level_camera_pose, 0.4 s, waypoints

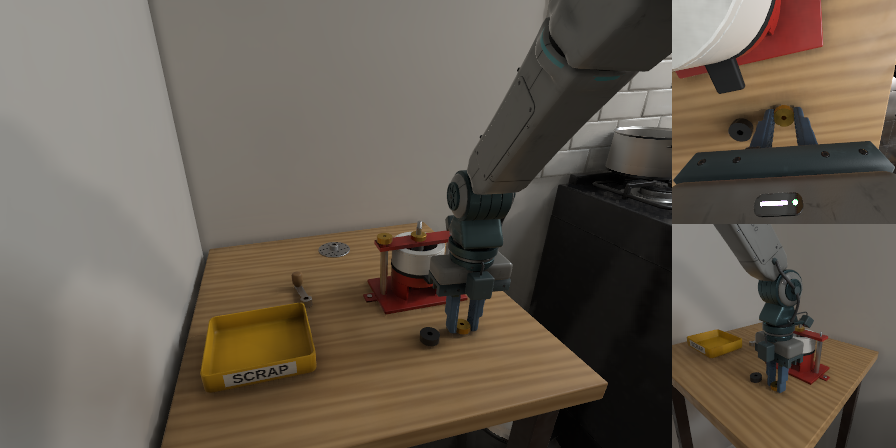R 194 390 459, 0 100 -1, 99 0 10, 25. Camera 407, -1 41 91, 100 4 0
R549598365500600499599500510025

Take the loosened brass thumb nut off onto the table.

R549598365500600499599500511040
